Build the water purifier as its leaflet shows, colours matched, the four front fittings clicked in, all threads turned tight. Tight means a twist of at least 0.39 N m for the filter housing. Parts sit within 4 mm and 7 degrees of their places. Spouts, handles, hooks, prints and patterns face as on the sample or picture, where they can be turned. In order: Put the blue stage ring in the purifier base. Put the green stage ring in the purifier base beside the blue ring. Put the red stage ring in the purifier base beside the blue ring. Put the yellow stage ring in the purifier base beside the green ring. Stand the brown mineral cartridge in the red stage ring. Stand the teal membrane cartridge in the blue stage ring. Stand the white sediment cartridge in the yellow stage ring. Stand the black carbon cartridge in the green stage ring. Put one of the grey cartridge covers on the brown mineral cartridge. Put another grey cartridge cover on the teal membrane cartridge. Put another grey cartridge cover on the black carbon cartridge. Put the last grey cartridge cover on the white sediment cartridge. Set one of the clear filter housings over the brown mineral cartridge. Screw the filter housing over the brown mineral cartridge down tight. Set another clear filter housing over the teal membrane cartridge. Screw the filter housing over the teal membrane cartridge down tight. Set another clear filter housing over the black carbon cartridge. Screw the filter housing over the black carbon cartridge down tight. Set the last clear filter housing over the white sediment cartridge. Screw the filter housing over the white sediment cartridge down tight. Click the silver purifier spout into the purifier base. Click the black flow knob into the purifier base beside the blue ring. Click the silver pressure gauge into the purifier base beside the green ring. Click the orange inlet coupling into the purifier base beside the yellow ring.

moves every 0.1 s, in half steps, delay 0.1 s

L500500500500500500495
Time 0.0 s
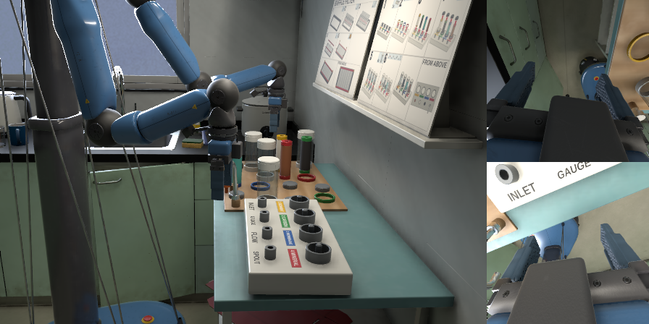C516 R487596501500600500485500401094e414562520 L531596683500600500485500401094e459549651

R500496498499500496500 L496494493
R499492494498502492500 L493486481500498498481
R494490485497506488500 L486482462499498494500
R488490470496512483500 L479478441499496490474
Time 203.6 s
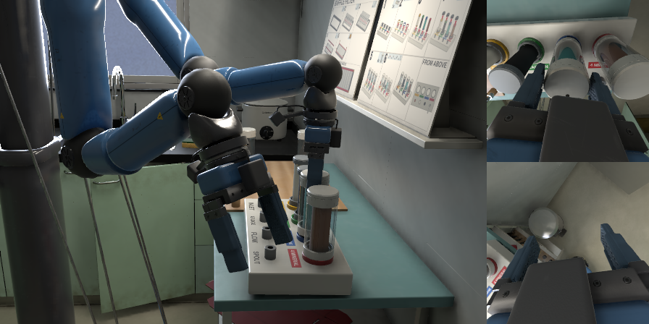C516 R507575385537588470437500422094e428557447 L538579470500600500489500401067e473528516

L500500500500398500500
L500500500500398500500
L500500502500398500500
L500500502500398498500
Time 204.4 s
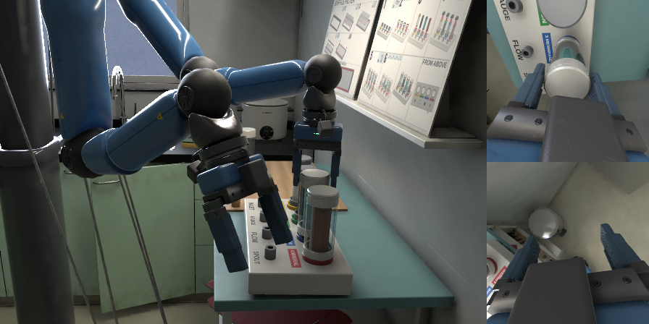C516 R507575385537588470437500422094e428557447 L538580470500600500599500489067e473529517

L500500500500402500483
L500500500500418500500
L500500500500442500500
L500498500500470500500
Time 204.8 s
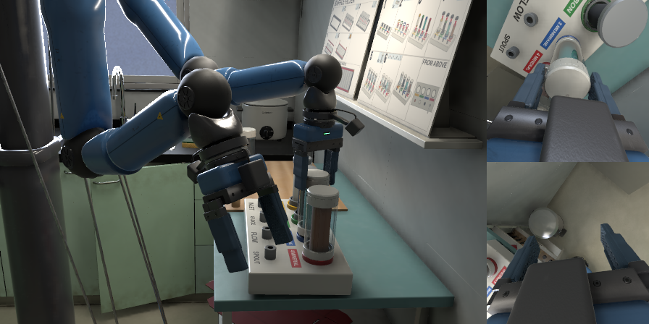C516 R507575385537588470437500422094e428557447 L538580470500600500583500556061e473529517

hold
hold
hold
hold
L500498500500522500500
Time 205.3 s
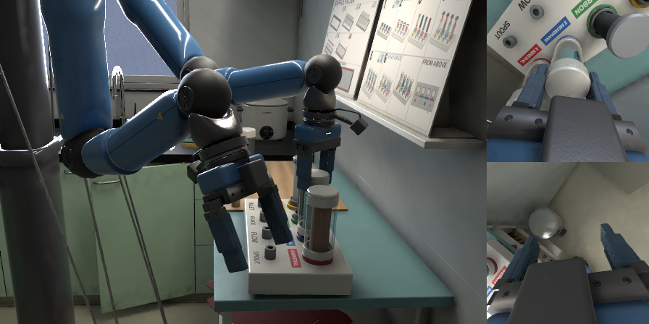C516 R507575385537588470437500422094e428557447 L538580470500600500574500567060e473529517

L500500500500546500500
L500500500500572500500
L500500500500592500500
L500500500500600500500
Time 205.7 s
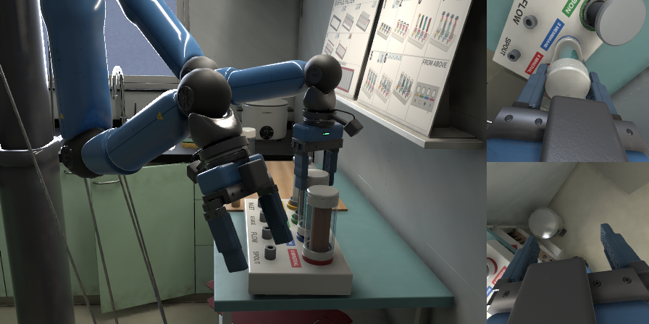C516 R507575385537588470437500422094e428557447 L538580470500600500592500539060e473529517

L500500500500602500500
L500500500500602500500
L500500500500602500500
L500500500500602500500
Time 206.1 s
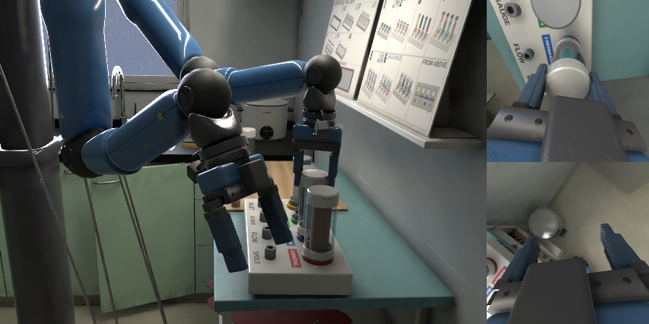C516 R507575385537588470437500422094e428557447 L538580470500600500593500463060e473529517

L500500500500602500500
L500500500500602500500
L500500500500602500500
L500500500500602500500
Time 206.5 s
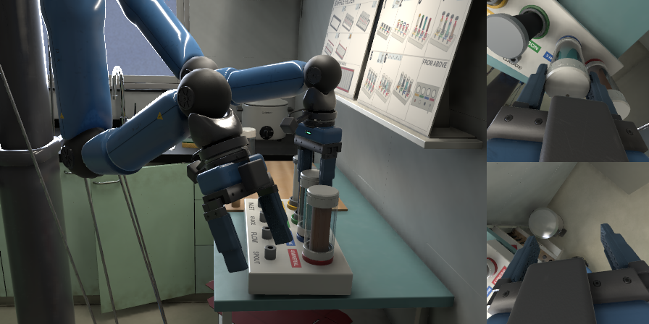C516 R507575385537588470437500422094e428557447 L538580470500600500540500408060e473529517

L500500500500602500500
L500500500500602500500
L500500500500602500500
L500500500500600500500
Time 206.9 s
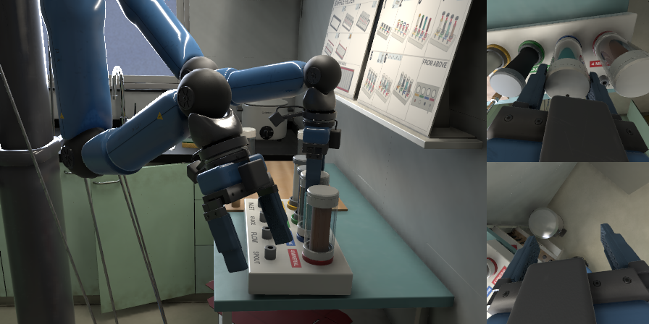C516 R507575385537588470437500422094e428557447 L538580470500600500464500407060e473529517

L500500500500602500500
L500500500500602500500
L500500500500602500500
L500500500500602500500
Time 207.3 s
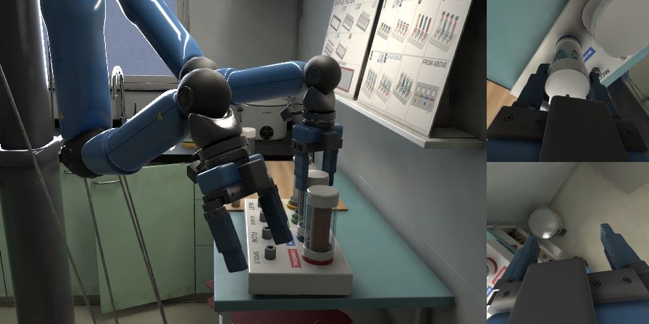C516 R507575385537588470437500422094e428557447 L538580470500600500409500459060e473529517

L500500500500602500500
L500500500500602500500
L500500500500602500500
L500500500500602500500
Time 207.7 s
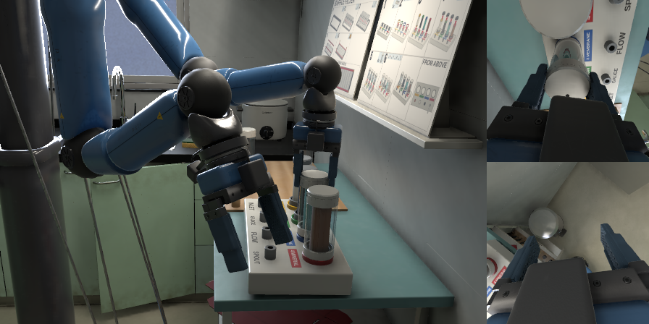C516 R507575385537588470437500422094e428557447 L538580470500600500406500535060e473529517

L500500500500602500500
L500500500500600500500
L500500500500602500500
L500500500500602500500
